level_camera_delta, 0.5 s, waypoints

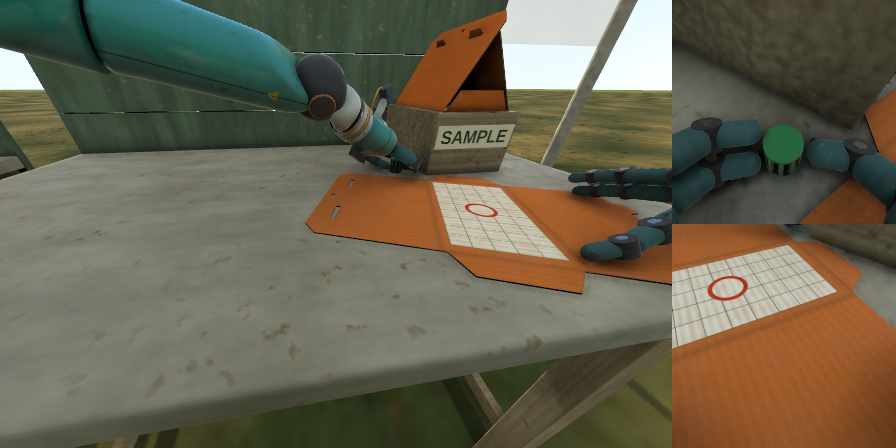R 309 141 260, -65 52 56, 63 -5 78, 126, tips 0 -102 126, 12 102 129, -12 103 128. L 127 135 453, 64 56 52, 63 1 -78, 28, tips 0 23 129, 12 -22 130, -12 -22 130. Base. Head 0 32. Camera 969, 0 52 85, 100 0 0

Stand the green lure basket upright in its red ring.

R500503499499500500500t500498499i500500500m500500500 L500500500500500500488t500498501i500509501m500509501 B500500500
